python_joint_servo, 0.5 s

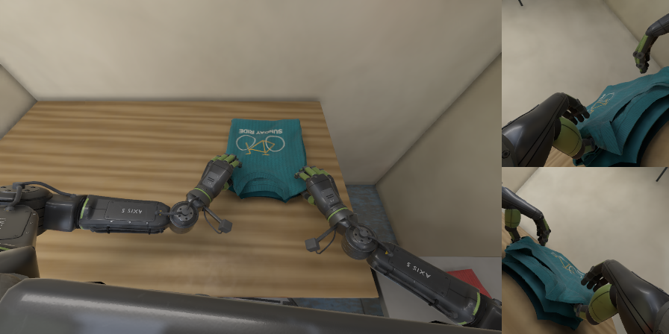R joints 7 50 -52 118 -56 -28 95, 434 -114 78, 62 32 -71, 64 32 70, 35, tips 15 22 124, 21 72 126, 4 72 125, -12 72 122, -28 74 109. L joints 48 49 -100 116 -51 -55 111, 455 93 79, 64 -27 -72, -67 28 -69, 36, tips 15 -21 124, 21 -72 125, 4 -72 125, -13 -72 122, -28 -74 109. Torso joints 467. Base. Head 6 54. Camera 94 7 625, 58 6 -81, 10 -100 0
right.servo_j([0.119, 0.866, -0.912, 2.053, -0.974, -0.482, 1.655])
right.gripper.move(0.035)
right.move_thumb(0.015, 0.022, 0.124)
right.move_index(0.021, 0.072, 0.126)
right.move_middle(0.004, 0.072, 0.125)
right.move_ring(-0.012, 0.072, 0.122)
right.move_little(-0.028, 0.074, 0.109)
left.servo_j([0.829, 0.860, -1.747, 2.020, -0.891, -0.964, 1.939])
left.gripper.move(0.036)
left.move_thumb(0.015, -0.021, 0.124)
left.move_index(0.021, -0.072, 0.125)
left.move_middle(0.004, -0.072, 0.125)
left.move_ring(-0.013, -0.072, 0.122)
left.move_little(-0.028, -0.074, 0.109)
torso.move(0.467)
base.move(0.000, 0.000, 0.000)
head.move(0.098, 0.950)

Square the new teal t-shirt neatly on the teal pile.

right.servo_j([0.113, 0.877, -0.909, 2.068, -0.967, -0.488, 1.651])
right.move_ring(-0.012, 0.072, 0.121)
left.servo_j([0.828, 0.868, -1.745, 2.038, -0.888, -0.969, 1.929])
left.gripper.move(0.034)
left.move_thumb(0.015, -0.022, 0.124)
